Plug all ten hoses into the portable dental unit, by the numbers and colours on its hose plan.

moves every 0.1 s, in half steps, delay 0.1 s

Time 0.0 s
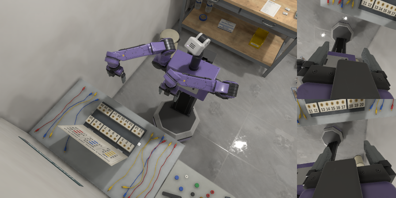C564 R449801436500600500413500549094e528753463 L531794400500600500413500549094e613759394

hold
B500500499
B500500495
B499500489
B498500483
B497500477
B497500472
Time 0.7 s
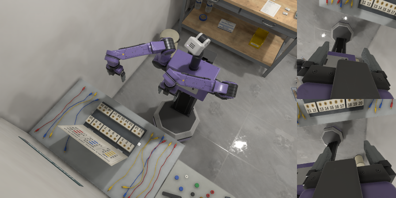C564 R449801439500600501414500551094e528753465 L530794401500600500414500550094e611759394

R500500503 B497500467
B497500462
B496500457
L499500501 B495500452
R500500503 B495500447
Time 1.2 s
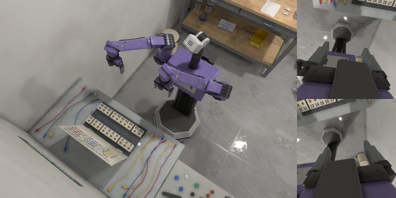C564 R447801456500600500420500560094e529753473 L524794409500600500420500560094e602759393

R501498504 B494500442
B494500438
B493500434
R501500501 B493500430
B493501426
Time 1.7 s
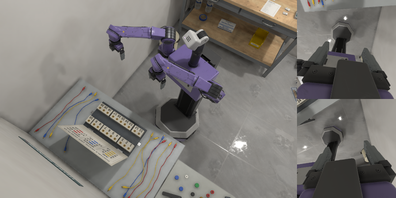C564 R448801489500600500435500576094e532753487 L513794427500600500435500576094e587759393

B493501423
B492501420
B492501417
R501498501 L501500501 B492501414
B492501412
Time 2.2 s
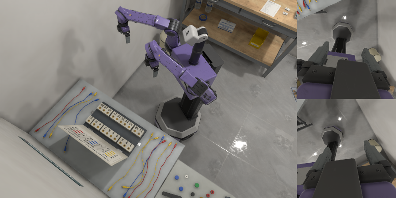C564 R460801528501600500458500591094e540753504 L505794451500600500458500591094e568759399

B491501411
B491501410
B491501408
B491501407
B491501406
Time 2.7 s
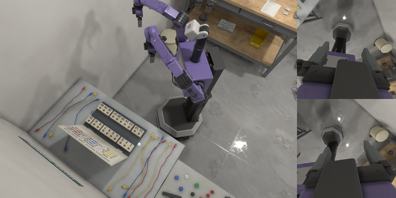C564 R483801564501600500484500599094e554753520 L505794477500600500484500599094e549759411

B491501407
R501500499 B491501407
B491501407
B491501408
B491501409
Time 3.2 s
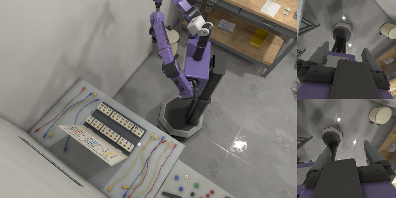C564 R525801598501600500520500598094e574753531 L515794509500600500520500598094e533759429

B491501411
B491501412
B492501415
B492501417
B493501420
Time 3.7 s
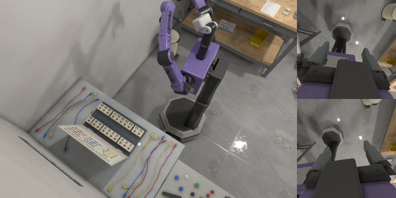C564 R569801614500600500550500587094e595753534 L532794532500600500549500587094e525759451

B493501423
B493501427
B493501430
B493501434
R499498499 B494501438
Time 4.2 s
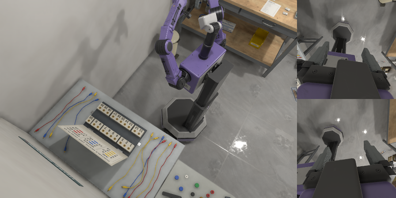C564 R609801616500600499571500571094e614753532 L552794547500600500571500571094e524759470

B495501442
B496501447
L497500500 B496501451
R497500500 B496501457
B496501462
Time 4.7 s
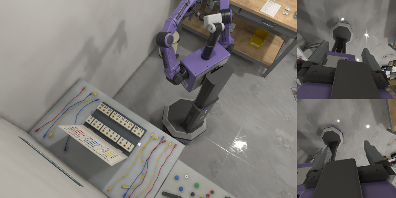C564 R639801610500600499583500555094e626753528 L569794554500600500583500555094e526759484

R499500499 B497500467
B497500472
L497500500 B498500477
L497500500 B498500483
R497500500 B499500488
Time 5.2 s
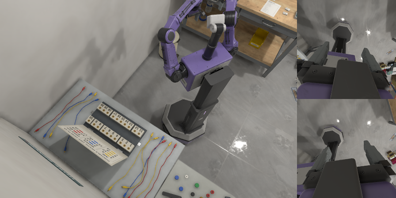C564 R654801604500600500589500546094e633753524 L579794556500600500589500546094e529759492

hold
B501500500
L497500500 B502500506
B504500512
B505501518
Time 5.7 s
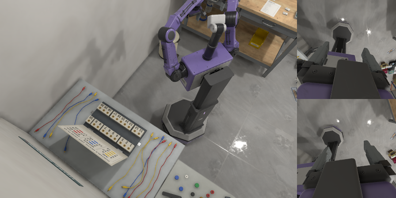C564 R656801604500600500590500544094e634753523 L580794556500600500590500544094e529759493

B507501524
R496500501 L497500500 B508501529
B510501534
B512501539
B513501544
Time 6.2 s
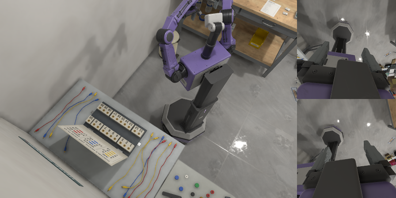C564 R642801611500600500585500552094e627753529 L571794557500600500585500552094e526759489

B514501549
B516501554
R499498499 B518501559
B519501563
L497500500 B519502567
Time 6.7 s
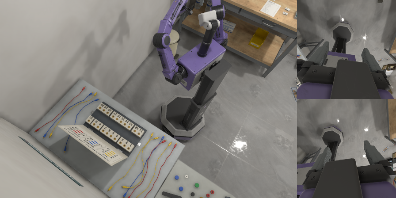C564 R613801621500600500575500567094e613753538 L552794555500600500575500567094e520759480

R497500500 B520502571
B521502575
B523502577
B524502581
B524502583
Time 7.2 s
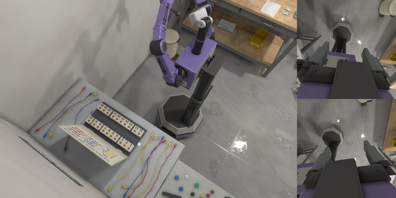C564 R568801626500600500555500583094e590753545 L527794546500600500555500584094e515759466

B524503586
L500500497 B525503588
B526503589
L499500496 B526503588
B526503590
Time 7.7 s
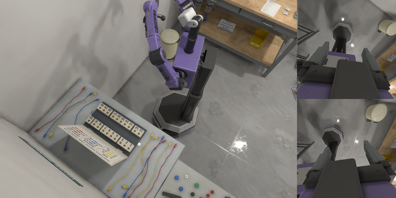C564 R516801616501600500527500596094e561753546 L501794528500600500527500596094e514759448

B526503590
B526503589
R500498497 B526503588
B526503588
B525503587
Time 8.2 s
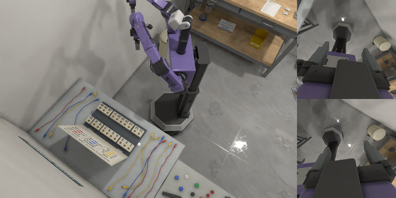C564 R466801590501600500494500600094e532754538 L480794501500600500494500600094e519759429

B525503585
B524503582
B524503580
B523503577
B522503574
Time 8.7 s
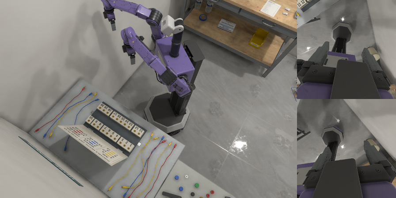C564 R429801550501600500464500593094e508754521 L470794470500600500464500593094e529759414

B521502570
B520502567
R503498503 B519502564
B518502561
B517502556
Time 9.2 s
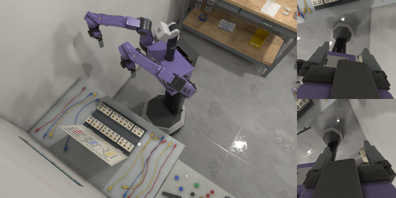C564 R409801509501600500440500580094e492754502 L469794443500600500440500580094e541759404

R501500501 B515502552
B514502547
B512502543
L501498504 B511502538
R501500501 L500500503 B509502533
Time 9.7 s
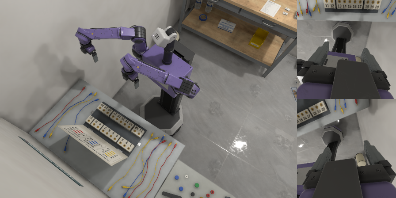C564 R402801480500600500427500569094e484753486 L473794425500600500427500569094e551759399

B508502529
B506501524
B505501519
R500498503 B503501514
R501498504 L500498503 B502501509
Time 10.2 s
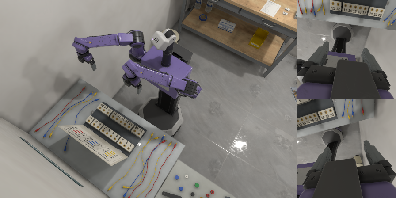C564 R400801461500600501420500560094e482753477 L476794414500600500420500560094e556759397

hold
R501500504
hold
L500500500
hold
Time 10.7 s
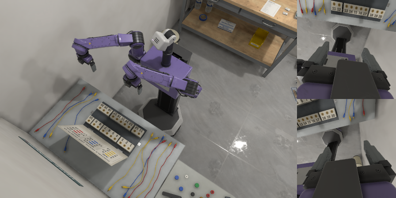C564 R400801459500600500419500559094e481753476 L477794413500600500419500559094e557759397

hold
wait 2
B500500500
R497502503503496500500
R491510508507490502500
R482520516514476504500
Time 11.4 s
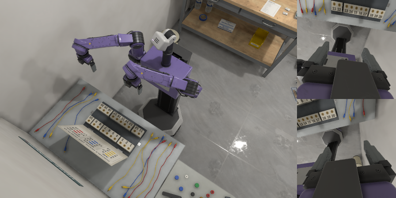C564 R400801459500600501419500559094e481753476 L477794413500600500419500559094e557759397

R469534525522462504500
R456546535532444503500
R441556542542426502500e457500501
R425562546551406500500e449500503
R410568543558388496500e442502504
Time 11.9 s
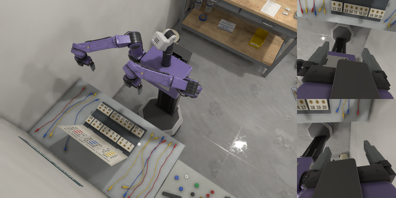C564 R395806463497599513409492540094e477754476 L477794413500600500419500559094e557759397

R396572534566368492500e435506502
R383576519572348487500e429510502
R373582493579330480500e423514502
R366588459584312473500e418520504
R367598418588298469500e412524504
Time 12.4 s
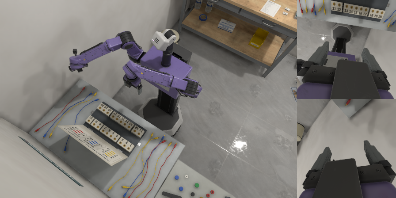C564 R374821470474586544415501447094e464755476 L477794413500600500419500559094e557759397

R379608372592282468500e409530507
R406620327595270471500e407536511
R443630285595258477500e406542515
R488622250584260492500e405546521
R521586225555276513500e411548526
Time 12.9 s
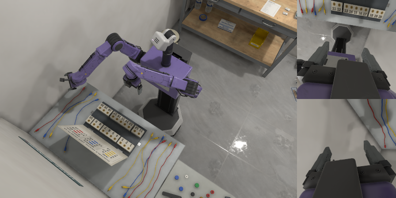C564 R352842447435572523537557427094e446761477 L477794413500600500419500559094e557759397

R556540218521296527500e416548535
R586494231491318529500e423548543
R613462264477336526500
R630442310473350521500e432550550
R635438363478360520500e433552555
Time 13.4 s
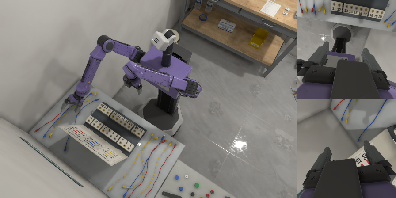C564 R361852395445564446563574524094e431770482 L477794413500600500419500559094e557759397

R632446416485370519500e435556559
R619464468496380522500e442558558
R597480509504390526500e448558555
R570498545514402530500e456556553
R539514570522416534500e461554549
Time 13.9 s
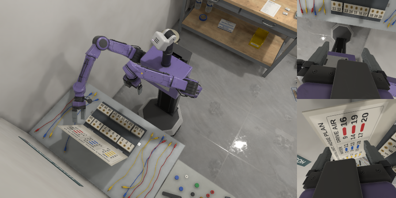C564 R385842378501554416516583553094e420779492 L477794413500600500419500559094e557759397

R508528590529428536500e466552546
R481536601535442536500e472548544
R458540608538454536500e477544540
R443540610539464535500e481540536
R435536607538472533500e484536533
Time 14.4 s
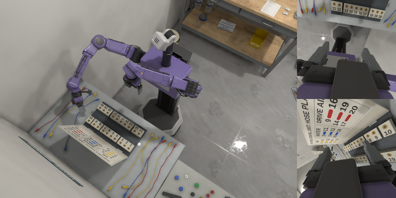C564 R389846391524569431473573563094e414789502 L477794413500600500419500559094e557759397

R434534600535480530500e489530529
R436526590531486526500e490526525
R442522576527492521500e493522519
R453516561522496518500e495516515
R467510544516498512500e498510510
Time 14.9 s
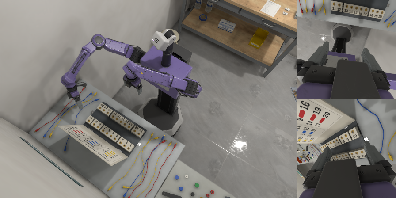C564 R377853411518586453448549570094e411795507 L477794413500600500419500559094e557759397

R482504525
hold
hold
R499500501501500501500
R500500500
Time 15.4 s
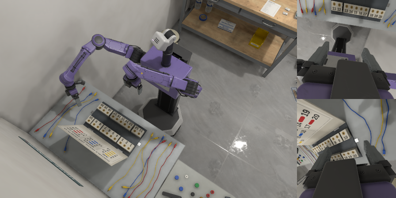C564 R371854417512591461444539573094e411796509 L477794413500600500419500559094e557759397

hold
L500500500500500500460
R505490517496490504500 L509520486502504496500
R508474544488476511500 L523552466502512490500
R513460574481458520500 L538590441504520480500e515530438
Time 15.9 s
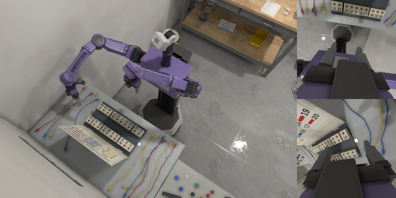C564 R372854418512591461444539573094e411796509 L477794413501600500419500559056e557759397

R519450593474446528500 L551616425504528475500e513544421
R522452599470438535500 L558632415509530471500e512556414
R522458599467434538500 L561640410512532468500e509562414
R519468593467432541500 L563644408513532467500e506568420
R517476590468432542500e534632574 L563644408516530464500e500572425
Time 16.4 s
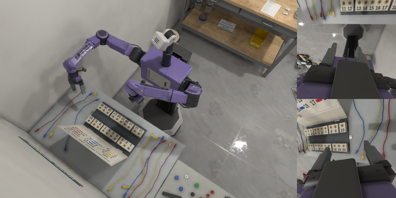C564 R375845436511585448414534539094e414810532 L487818397518598504433510573054e560767383

R514484584469436544500e539618559 L564644410519530464500e497578430
R511492578471440545500e543600548 L566642411522528461500e492582437
R509496570472446541500e542580540 L568642414523528460500e487584444
R507500558475452538500e538566530 L571640417526526457500e481586452
R506502543483464529500e527546521 L568642420529522458500e472592457
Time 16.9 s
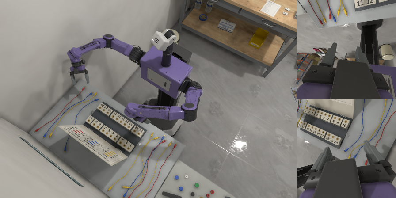C564 R377842451511576436401510495094e421833544 L500846380544589511452513587054e559782370

Re516526512 L565646426532520458500e468598464
L557650435530520459500e456606472
L550652445530518462500e449612482
L536646459526516469500e448612490
L524632473521512476500e450606499
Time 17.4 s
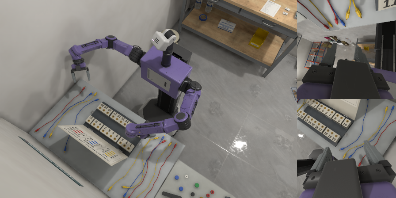C564 R378843455511573433402499483094e424839546 L510871368566572519466506594054e552801363

L513600488515510484500e464584502
L506560495e474550504
Le489522502
hold
hold
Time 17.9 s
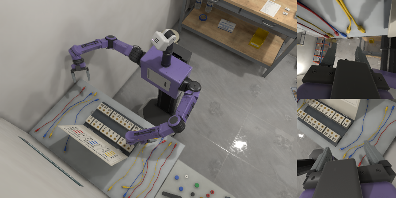C564 R378843455512573433402500483094e424839546 L514890364576561522472500596054e545816363

hold
L501502501500500500468
L507518502500498500500
L515536505
L518552505
Re500502500 L518558505e513544494
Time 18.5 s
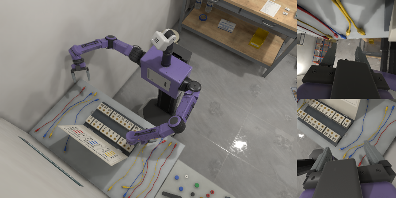C564 R378843455512573433402500483094e424839546 L515893365575562523471500596054e546818363

L513556502e510544496
L507548502499498501500e506542497
L503536500
L500524500
L500514500
